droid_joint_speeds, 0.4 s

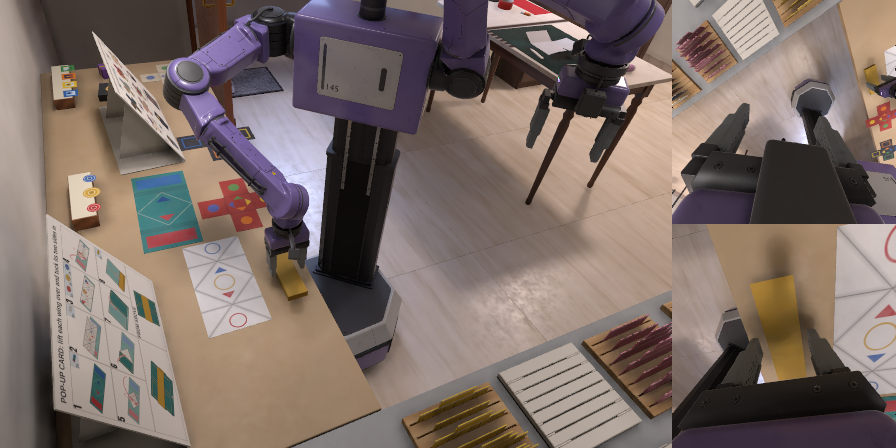R joints 85 22 63 94 63 73 13, 449 -54 837, -1 0 -100, 66 -75 -1, 64. L joints 159 -16 -49 90 59 -106 -13, 427 425 1304, 0 0 -100, 0 -100 0, 94. Torso joints 826. Base. Camera 1204 221 1726, -72 -16 -68, -29 95 8

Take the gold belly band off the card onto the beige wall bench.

[-0.04, -0.02, -0.01, -0.03, -0.02, -0.03, 0.01, 0.32, 0.00, 0.00, 0.00, 0.00, 0.00, 0.00, 0.00, 0.00, 0.000, 0.000, 0.000, 0.000]
